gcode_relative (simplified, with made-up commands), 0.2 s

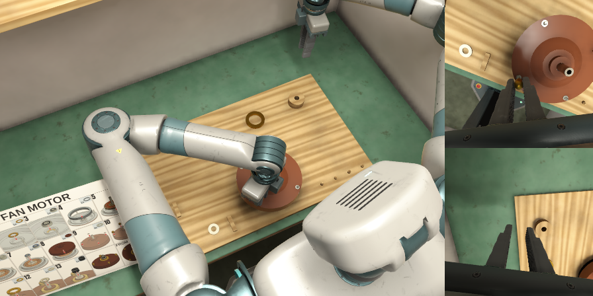R 680 -329 177, 0 0 -100, -98 22 0, 27. L 326 -5 113, 0 0 -100, 52 -85 0, 16. Base. Camera 21 214 1128, 42 -16 -89, -41 -91 -3

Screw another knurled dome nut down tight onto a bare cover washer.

T2 G91 G1 X-0.4 Y0.0 Z-8.9 A0.0 B0.0 C0.0 S0.0
